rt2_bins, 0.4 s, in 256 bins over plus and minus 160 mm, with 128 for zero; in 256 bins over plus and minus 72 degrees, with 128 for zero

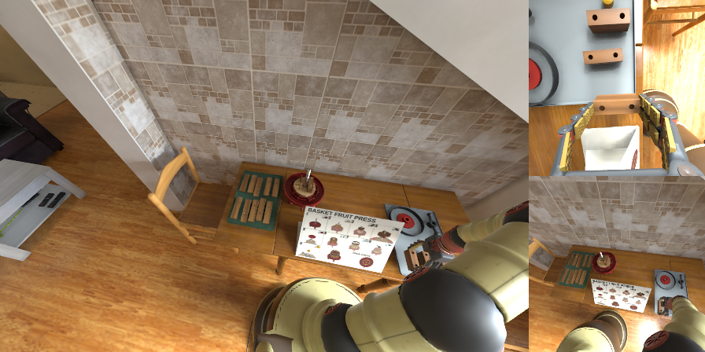R 331 -480 841, -1 1 -100, -99 12 1, 87. Base. Camera 50 191 1750, 61 6 -79, 9 -100 0

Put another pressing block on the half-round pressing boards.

0 118 178 186 132 131 120 106 128 128 128
